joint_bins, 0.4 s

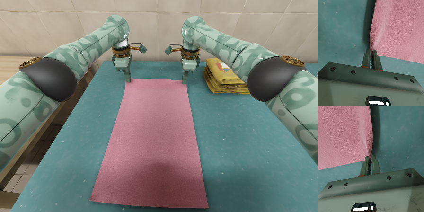R joints 106 5 -83 36 120 -112 -22, 711 -119 37, 0 1 -100, 100 -3 0, 6. L joints 105 2 -75 25 114 -114 -32, 725 145 38, 0 -1 -100, -100 1 0, 6. Torso joints 152. Base. Head 0 49. Camera 236 0 399, 66 0 -75, 0 -100 0

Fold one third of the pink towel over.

128 128 128 128 128 128 128 17 127 130 128 132 128 127 131 17 128 128 128 128 128 128
